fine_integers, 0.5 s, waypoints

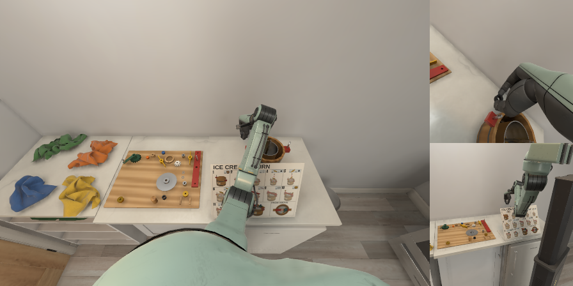R 594 -437 237, 0 0 -100, 96 -27 0, 5, tips 19 39 148, 21 74 149, 8 54 76, -13 51 68. Base. Head -25 49. Camera 101 -34 872, 60 -28 -75, -43 -90 0
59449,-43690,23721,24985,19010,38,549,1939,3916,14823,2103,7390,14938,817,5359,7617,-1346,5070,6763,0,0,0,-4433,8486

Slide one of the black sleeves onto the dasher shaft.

51274,-56461,27037,25010,19002,-10,0,2054,4766,14554,2209,6608,14702,814,5361,7608,-1344,5074,6754,5,1,-2,-4420,8486
